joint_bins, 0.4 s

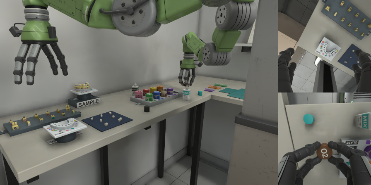R joints 38 2 21 85 129 137 1, 406 -448 65, 1 0 -100, 0 100 0, 14, tips 18 -15 145, 18 15 145, -18 14 145, -18 -15 145. L joints 26 -34 90 59 115 154 -150, 402 351 208, -1 0 -100, 52 -85 0, 126, tips 18 74 147, 18 -74 147, -18 -74 147, -18 74 147. Torso joints 831. Base. Camera -185 546 304, 68 -68 -26, -71 -71 1

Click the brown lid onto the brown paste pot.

87 102 139 154 111 151 152 0 128 128 128 128 128 128 128 128 128 128 128 128 128 128 128 128 128 128 128 255 128 128 128 128 128 128 128 128 128 128 128 128 128 128 128 128
